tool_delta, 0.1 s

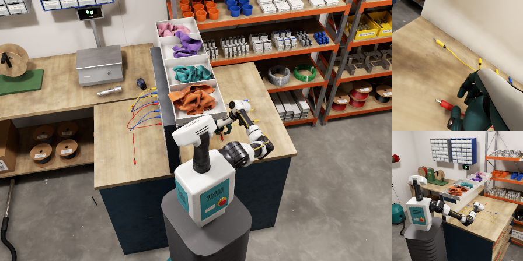R 106 1657 1494, -5 100 -5, -100 -5 -6, 8, tips 18 31 106, 18 63 107, 7 43 74, -10 40 66, -21 39 59. Base. Camera 1691, -2 73 68, 100 3 0

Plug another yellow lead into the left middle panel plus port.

R500500502500500499499t500500500i500500500m500500499r500500500l500500500 B500500500
